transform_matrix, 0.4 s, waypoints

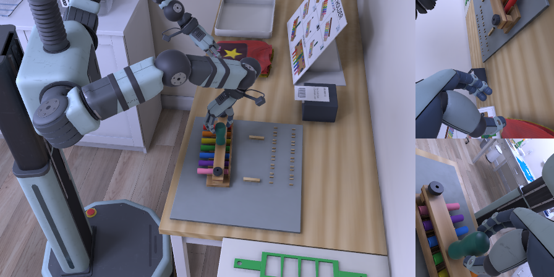R 472 -30 906, 0 -1 -100, -95 -30 0, 38, tips 12 14 105, 20 64 105, 5 65 105, -8 34 55. L 480 310 932, 45 27 -85, -50 86 0, 36, tips 13 -15 104, 20 -64 105, 5 -64 105, -8 -34 56. Base. Camera 379 -1062 1908, 4 70 -71, 100 -9 -4
right matrix: 0.299 -0.954 -0.001 0.472 -0.954 -0.299 -0.006 -0.030 0.006 0.003 -1.000 0.906; gripper: 0.038; thumb: 0.012 0.014 0.105; index: 0.020 0.064 0.105; middle: 0.005 0.065 0.105; ring: -0.008 0.034 0.055
left matrix: -0.735 -0.503 0.454 0.480 -0.427 0.864 0.266 0.310 -0.526 0.001 -0.850 0.932; gripper: 0.036; thumb: 0.013 -0.015 0.104; index: 0.020 -0.064 0.105; middle: 0.005 -0.064 0.105; ring: -0.008 -0.034 0.056
base: 0.000 0.000 0.000

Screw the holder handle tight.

right matrix: 0.261 -0.965 -0.003 0.472 -0.965 -0.261 -0.008 -0.032 0.007 0.005 -1.000 0.906; gripper: 0.033; thumb: 0.012 0.017 0.105; index: 0.020 0.061 0.105; middle: 0.005 0.061 0.105
left matrix: -0.737 -0.503 0.451 0.480 -0.429 0.864 0.264 0.310 -0.522 0.001 -0.853 0.932; index: 0.021 -0.064 0.105; ring: -0.008 -0.034 0.055
base: 0.000 0.000 -0.001
